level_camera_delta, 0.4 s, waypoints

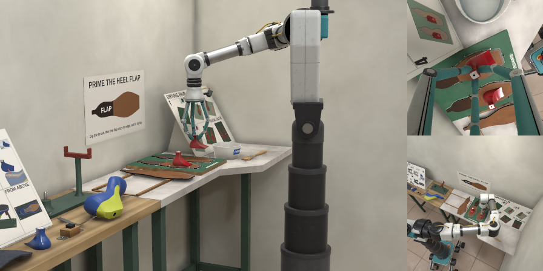R -37 438 2498, 1 100 0, 19 0 -98, 14, tips 0 -14 199, 11 6 199, -12 7 199. Base. Camera 543, 0 17 99, 100 1 0

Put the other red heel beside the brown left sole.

R486522486500511501486t500507498i494496498m510493496 B500500500
